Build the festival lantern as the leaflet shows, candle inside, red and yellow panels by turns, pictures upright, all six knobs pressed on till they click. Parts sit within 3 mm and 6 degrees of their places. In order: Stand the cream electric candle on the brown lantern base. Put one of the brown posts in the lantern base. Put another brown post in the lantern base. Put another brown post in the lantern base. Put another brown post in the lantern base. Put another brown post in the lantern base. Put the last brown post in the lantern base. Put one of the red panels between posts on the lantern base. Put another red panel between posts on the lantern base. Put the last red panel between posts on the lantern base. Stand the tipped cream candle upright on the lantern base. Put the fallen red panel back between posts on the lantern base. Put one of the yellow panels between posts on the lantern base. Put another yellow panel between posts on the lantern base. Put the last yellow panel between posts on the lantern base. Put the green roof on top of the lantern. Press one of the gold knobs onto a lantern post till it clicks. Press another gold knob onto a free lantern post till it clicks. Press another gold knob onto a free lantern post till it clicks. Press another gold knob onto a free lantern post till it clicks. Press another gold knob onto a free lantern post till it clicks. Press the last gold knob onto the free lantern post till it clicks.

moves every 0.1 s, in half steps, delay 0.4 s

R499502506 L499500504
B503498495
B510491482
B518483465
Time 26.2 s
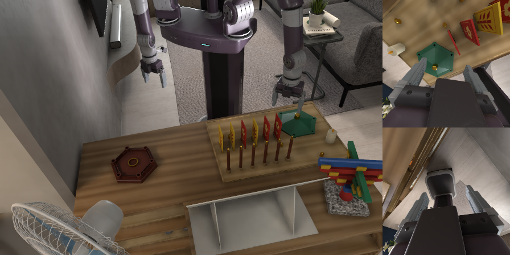C544 R436709545500600501415499552094e439583560 L579710484500600500414500551094e565588511

B525476451
R490504500 B531470440
R494502501498500498500 B534467435
B533467435
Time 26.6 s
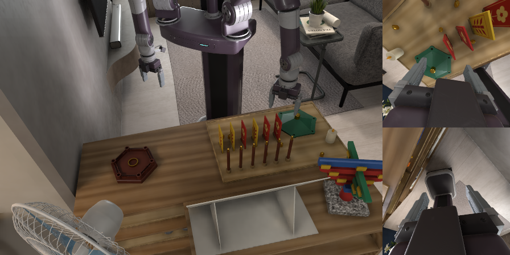C544 R432709547499600501417499555094e436583560 L573711480499600500416500554094e561588509

B530471441
B525476452
B517484467
B508492483
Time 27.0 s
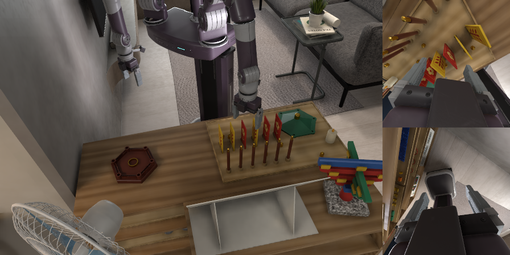C544 R403710556500600501428499570094e412583568 L530710465500600500427500569094e527588497

hold
hold
hold
hold
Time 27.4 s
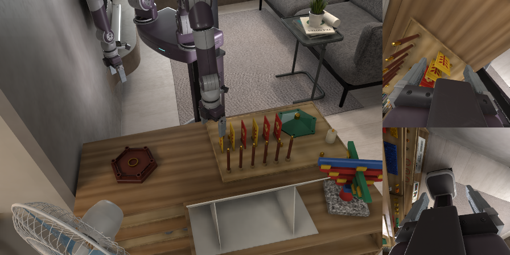C544 R386710567500600501438500578094e395583578 L500710460501600500437500577094e498588491

hold
hold
hold
hold
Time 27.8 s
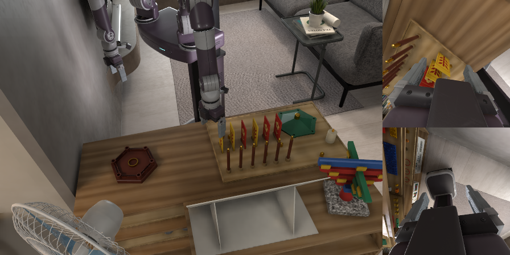C544 R387709567500600501438499578094e394583579 L501710460500600500437500577094e496588491

hold
R499502504 L519500505498490502462
L541500507495478503500
L560500508495470505500
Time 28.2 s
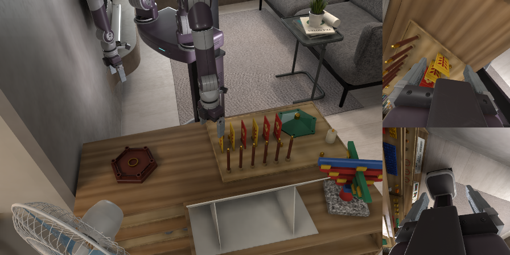C544 R387709567500600501438499578094e394583579 L500710460500600500437500578094e496588491

R501500504 L568500507493466505500
L572500508493464505500
L574500508493464505500
L576500508491462505500
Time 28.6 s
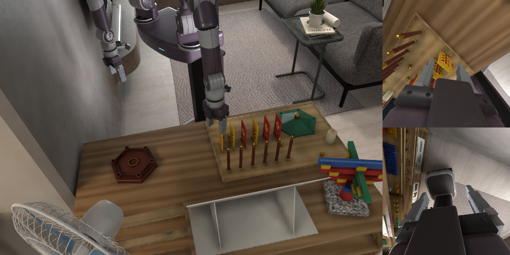C544 R386710567500600501438499578094e394583579 L506710460498600498429500570056e500588491

L576502508491464503500
L580502507491464503500
L582502507489464502500
L582502509490464500500
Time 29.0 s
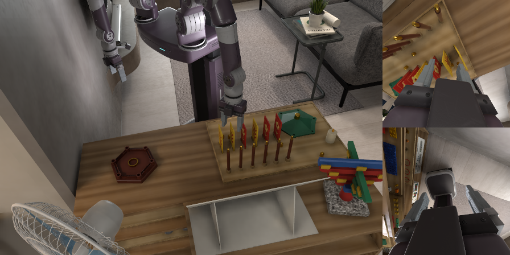C544 R387709567500600501438499578094e394583579 L522710461495600492412500548056e511589495

L584502510490464500500
L587502510490462500500
L589502511490464500500
L592502509488464498500
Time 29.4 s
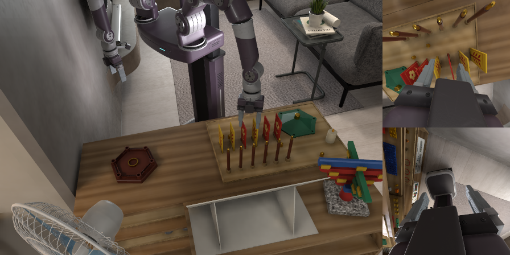C544 R387709567500600501438499578094e394583579 L542710461497598483402500519056e524592501

L596500510488464496500
L598500510488464496500
L602502511488464496500
L606504511489464494500
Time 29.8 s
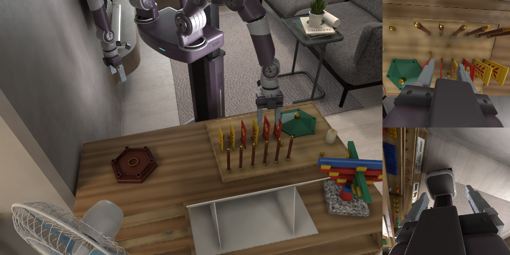C544 R387709567500600501438499578094e394583579 L562711462502597475400500491056e534596506

L608506510487464494500
L610508510487464492500
L612510510487464492500
L611514512489466490500
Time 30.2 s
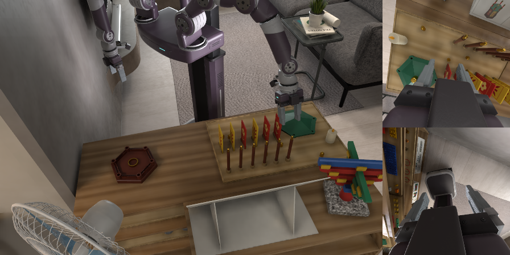C544 R387709567500600501438499578094e394583579 L581710463510595469405500468056e540600509

L608520512489468490500
L598532510489472490500
L581542511491476490500
L547542508495486493500
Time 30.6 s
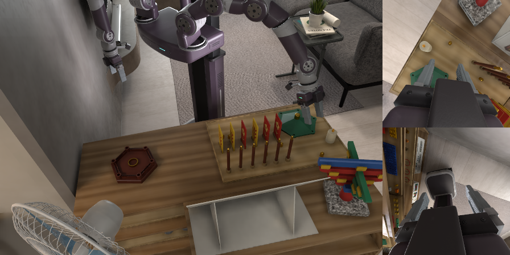C544 R387709567500600501438499578094e394583579 L606712464523591465417499444056e549609513

L517538505499494496500
L501526504
L495514505
hold
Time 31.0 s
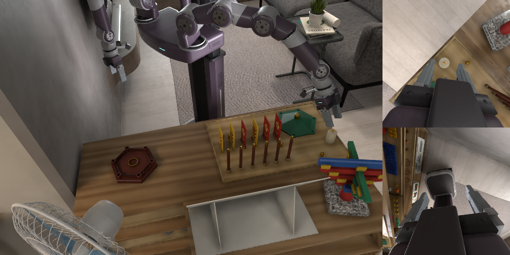C544 R387709567500600501438499578094e393583579 L627721466534587465429500429056e557629515

L495502505
hold
hold
L496508499498500500500
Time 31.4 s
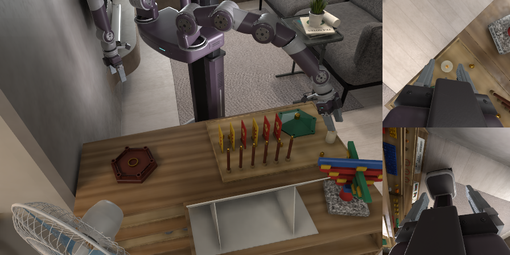C544 R387709567500600501438499578094e393583579 L627724466536587466430501428056e557632514

L495520493
L495538495
L496550501498500500500
L495552505
L495544507
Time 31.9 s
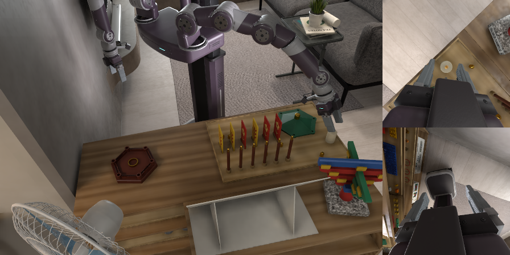C544 R387709567500600501438499578094e393583579 L627726464536587465430500428056e557635514

L493526507
L495506507
hold
L495498507500500500460
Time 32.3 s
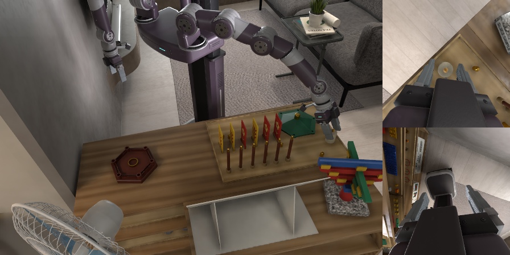C544 R387709567500600501438499578094e393583579 L627736464536587465430500428056e556645514

L493498507500500500460
L493498507500502500460
L493498507498502500490
L495498507498500500490
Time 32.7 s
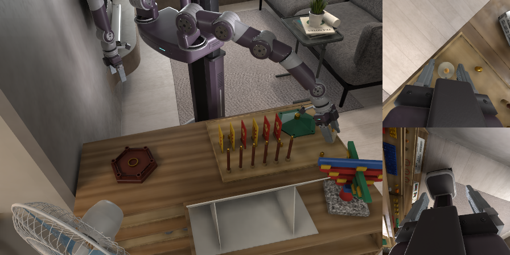C544 R387709567500600501438499578094e393583579 L627738464536587465430500428052e556649514

L495498507500500500490
hold
hold
hold
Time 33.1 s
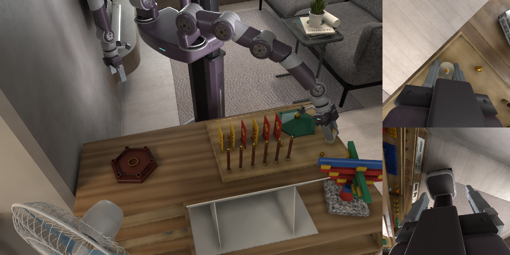C544 R387709567500600501438499578094e393583579 L627738464536586465430500429035e556649514

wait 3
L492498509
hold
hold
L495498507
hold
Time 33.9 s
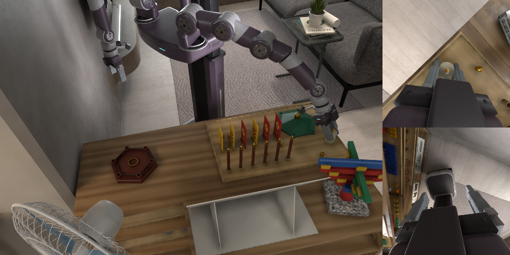C544 R387709567500600501438499578094e393583579 L627738464536587465430500429035e556649514

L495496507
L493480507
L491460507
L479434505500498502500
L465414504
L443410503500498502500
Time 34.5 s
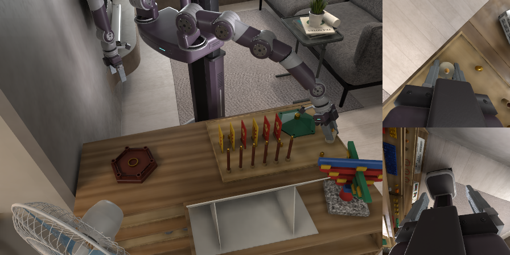C544 R387709567500600501438499578094e393583579 L627738464536587465430500429035e556648514

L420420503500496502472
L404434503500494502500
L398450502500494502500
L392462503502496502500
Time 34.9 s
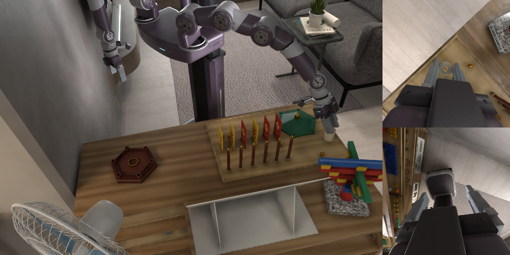C544 R387709567500600501438499578094e393583579 L623723464537586465431500428025e554624512

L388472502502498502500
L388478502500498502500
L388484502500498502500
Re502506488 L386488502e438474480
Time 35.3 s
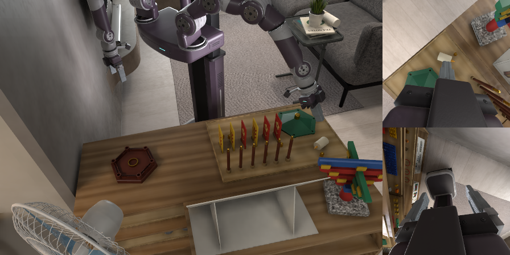C544 R387709567500600501438499578094e394583579 L603709462539586467434500425000e541605511

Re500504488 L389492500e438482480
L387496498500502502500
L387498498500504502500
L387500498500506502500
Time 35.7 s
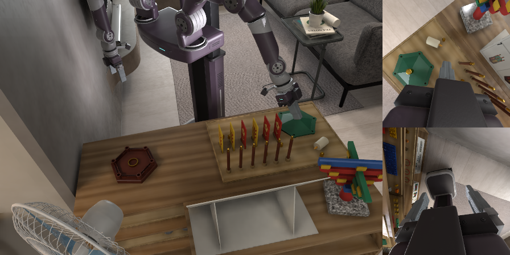C544 R387709567500600501438499578094e393583579 L579704460539586468436500423000e525597511

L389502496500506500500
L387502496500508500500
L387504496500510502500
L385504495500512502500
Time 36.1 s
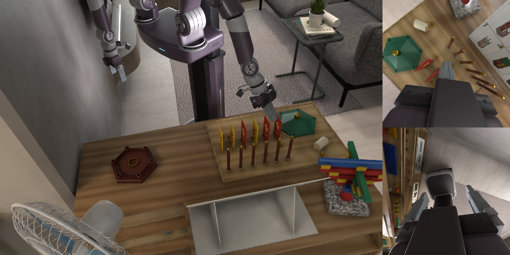C544 R387709567500600501438499578094e393583579 L558702459538586467435500424000e514593511

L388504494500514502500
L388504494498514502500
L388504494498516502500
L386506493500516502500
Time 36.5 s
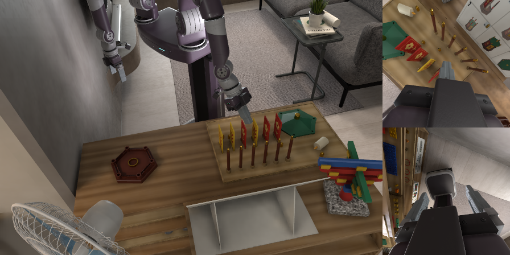C544 R387709567500600501438499578094e393583579 L533702457537586465431501428000e501590510

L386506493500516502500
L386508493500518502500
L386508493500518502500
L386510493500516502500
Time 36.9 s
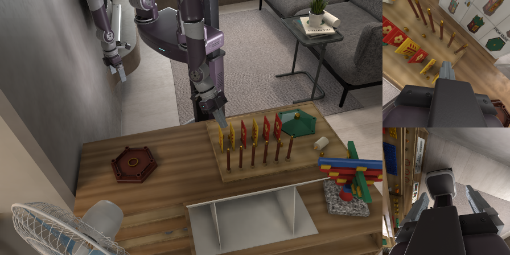C544 R387709567500600501438499578094e394583579 L506703454533586461423500436000e485589507

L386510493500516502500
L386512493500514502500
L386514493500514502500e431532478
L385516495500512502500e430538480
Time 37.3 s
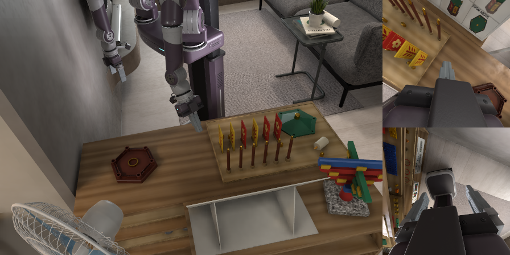C544 R387709567500600501438499578094e394583579 L481705452528586457416500446000e471590504

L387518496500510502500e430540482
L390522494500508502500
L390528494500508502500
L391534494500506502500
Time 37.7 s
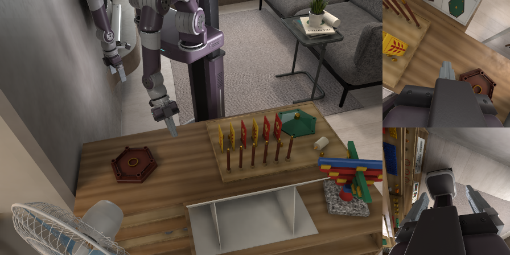C544 R387709567500600501438499578094e394583579 L456707450524586455411500454000e456594503

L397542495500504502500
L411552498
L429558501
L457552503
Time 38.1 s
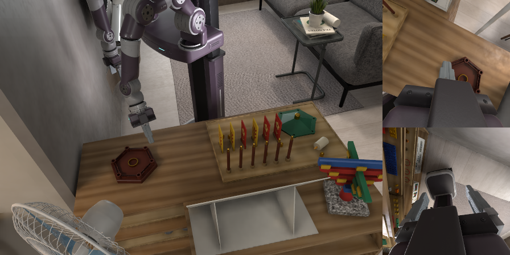C544 R387709567500600501438499578094e393583579 L435711448522586454409500458000e445599502

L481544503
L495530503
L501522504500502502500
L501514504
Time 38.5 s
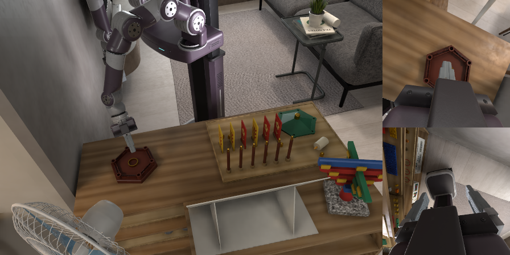C544 R386709567500600501438499578094e394583579 L415723447521586454409501459000e431616502

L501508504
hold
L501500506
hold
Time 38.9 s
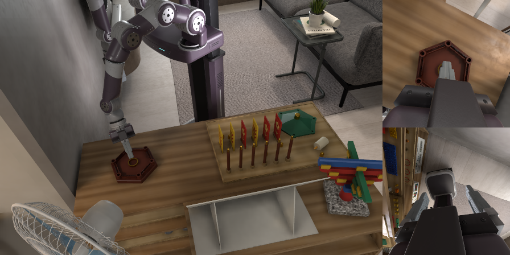C544 R387709567500600501438499578094e394583579 L414730447520586454408500460000e430621501

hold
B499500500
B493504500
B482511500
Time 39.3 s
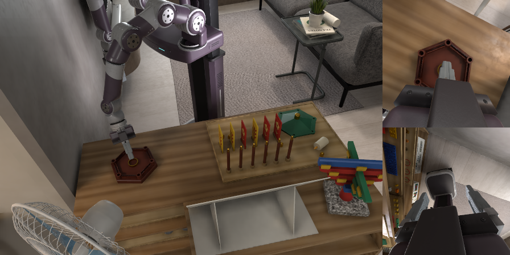C544 R387709567500600501438499578094e394583579 L413730447520586454408500460000e430621501

B469518500
B459523501
B452527501
B450529501
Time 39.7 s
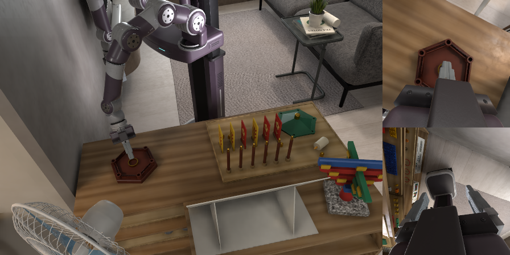C544 R387710567500600501438500578094e395583579 L414731447520586454408500460000e432621501

B452528501
B457524500
B466519500
L499500504 B478513501
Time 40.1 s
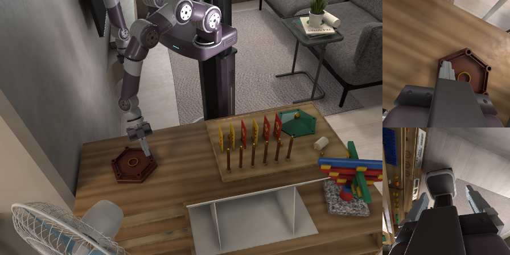C544 R411709571500600501438499578094e420582583 L437730451519587454408499460000e457620505

B491506500
hold
hold
hold
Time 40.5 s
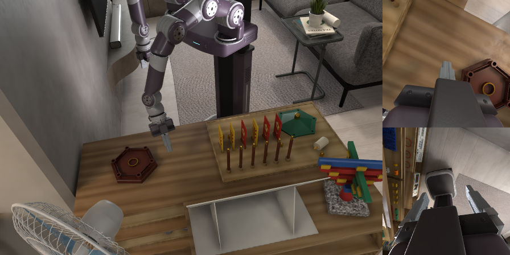C544 R428709573499600501438499578094e434583585 L455730454520586454408499460000e471621508

hold
hold
hold
hold
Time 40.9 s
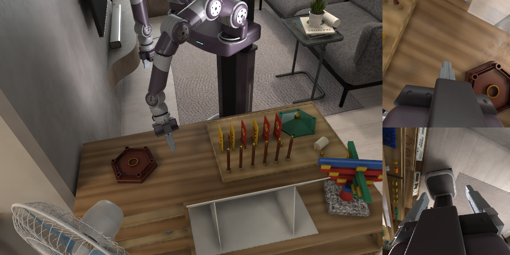C544 R429710573500600501438499578094e437583585 L457731454520586454408500460000e474621508

hold
hold
L507480505
L515458505500504500500
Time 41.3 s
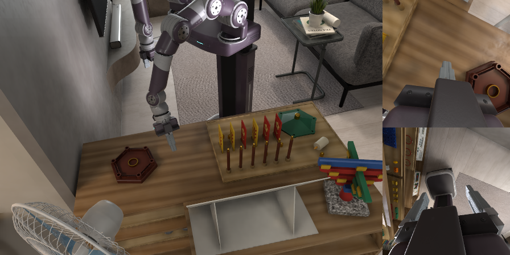C544 R431709574500600501438499578094e437583585 L458730454520586454408500460000e474621508

L534438506502512498500
L558430505507518497500
L580436505511524496500
L594450507513526496540
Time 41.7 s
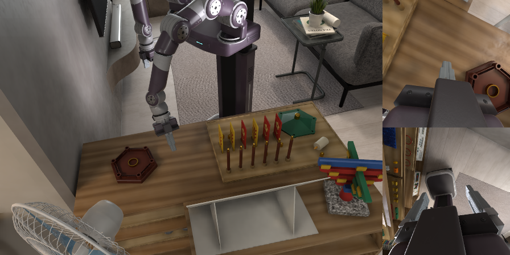C544 R430709574500600501438499578094e437583585 L458729454520586454408500460000e475619508

L602464509516524499540
L606472511518524499540
L609480514520522501529
L609486514519518505500
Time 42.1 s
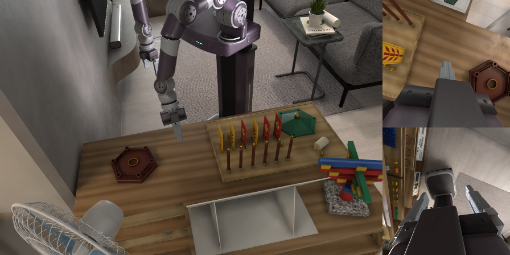C544 R430709574500600501438499578094e437583585 L469715454514588455404502473000e484603508

L609490514519516507500
L605496515517514507500
L576502517512510504500
L546506516508506503500
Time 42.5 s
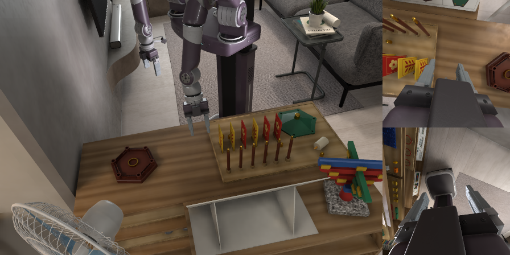C544 R430709574500600501438499578094e437583585 L493708455505594466400503493056e506589503

L532506515506504501500
L530508515504502501500
L530508515502502502500
L532506515502504502500
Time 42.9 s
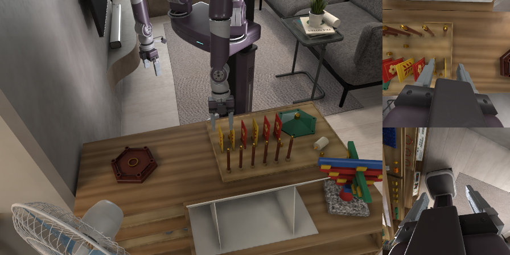C544 R431709574500600501438499578094e437583585 L512706455498597476400499503056e519584497

L532506515502504500500
L542506515504506501500
R499502504 L571504514510512504500
Re507508495 L598502510511518506500e578526493
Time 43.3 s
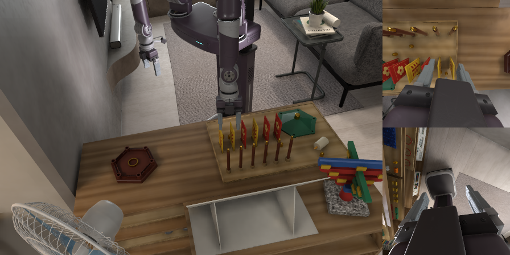C544 R430709574500600501438499578094e437583585 L517706455496598479400497505056e523583495

L608502510512520502500e578534507
Re510506500 L623498518513524496500e547528510
L619494515511526494500
L604498509511526494500
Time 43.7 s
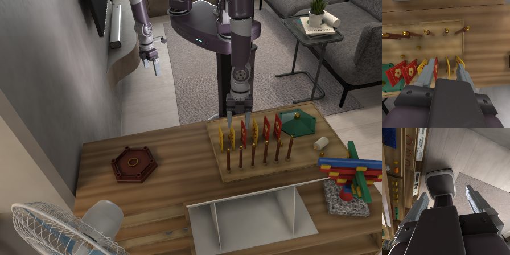C544 R430709574500600501438499578094e436583584 L530705455492598484401494513056e536582491

L596500506512526488500
L592500505512526486500
L590500507513528484500
L586504508515528482500
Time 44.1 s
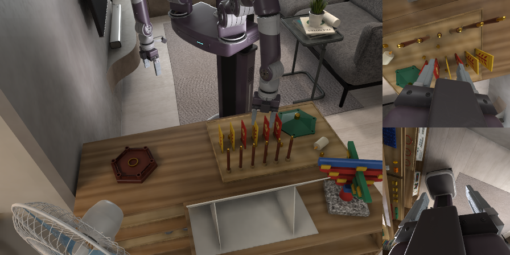C544 R431709574500600501438499578094e437583586 L551705456491599493404493528056e548585495

L582506507515526482500
L580510505515526480500
L578514505517524481500
L576518504519524481500
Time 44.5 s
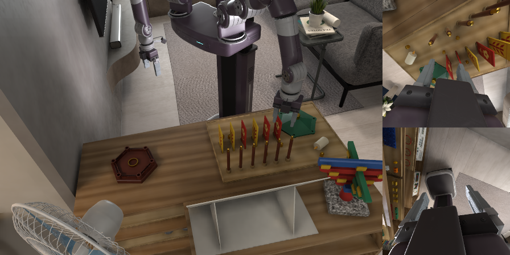C544 R430709574500600501438499578094e437583585 L574705457500600505412498548056e559591494

L574524504520524479500
L574534506520522477500
L572548506520522479500
L562562504517518481500
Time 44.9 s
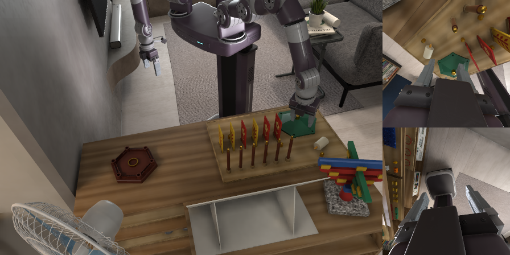C544 R430709574500600501438499578094e437583585 L590707458513598515421501562056e563596493

L544576505515514484500
L524572504508510491500
L508554503503504494500
L497534504
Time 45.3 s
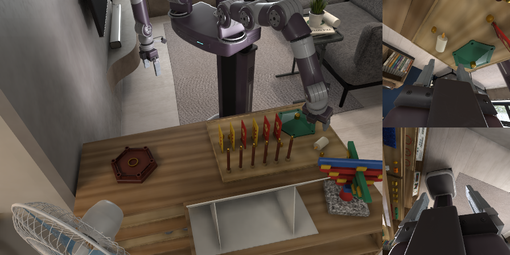C544 R430709574500600501438499578094e437583585 L608717459532591528434500575056e568616488

L493520505498502500500
L495508503
hold
L499500504
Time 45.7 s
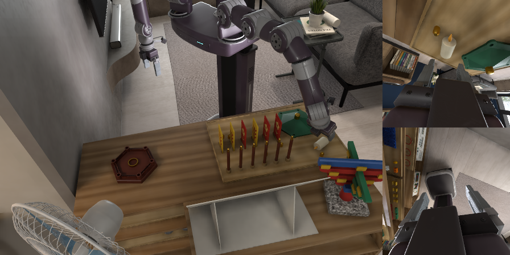C544 R430709574500600501438499578094e437583585 L614729459538586532437499578056e569628486

hold
hold
L496506501
L494514497498502498500
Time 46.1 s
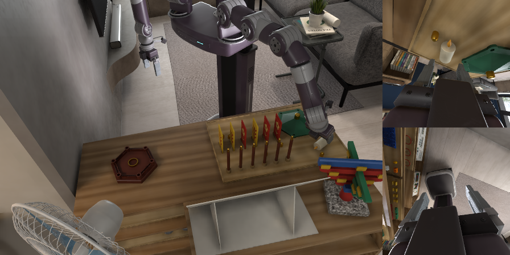C544 R430709574500600501438499578094e437583585 L613732459539587531438499578056e568630486

L496522499
L497528504500502500500
L499532508
L499532508
L499524508
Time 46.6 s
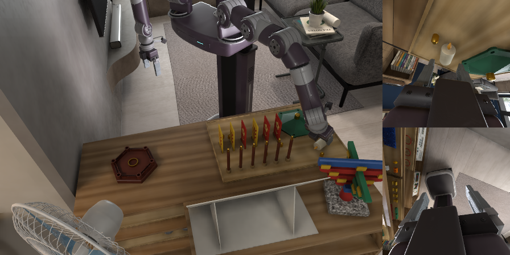C544 R430709574500600501438499578094e437583585 L613734458539587531438500579056e568632485

L499516508
L499508508
hold
hold
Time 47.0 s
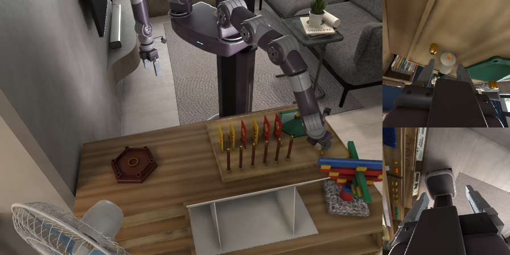C544 R430709574500600501438499578094e437583585 L613741458539587531439499579056e567641486

L499498508498500500460
L499498508500500500460
L499498508500500498460
hold
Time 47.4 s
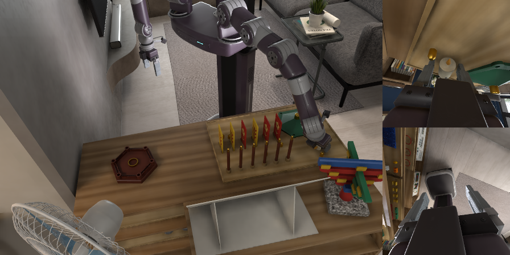C544 R430709574500600501438499578094e437583585 L613743458539587531439500579056e567643486

hold
hold
L499496508500500500465
hold
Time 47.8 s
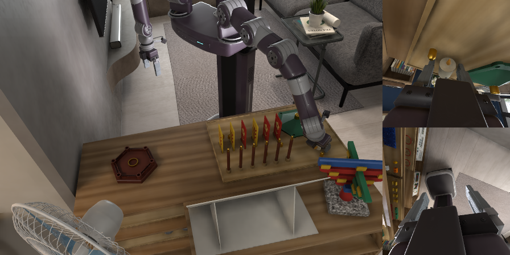C544 R430709574500600501438499578094e437583585 L613743458540586531439500579056e567643486

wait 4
L499480508
L497460508
L493434507500500502500
L487416508499500504500
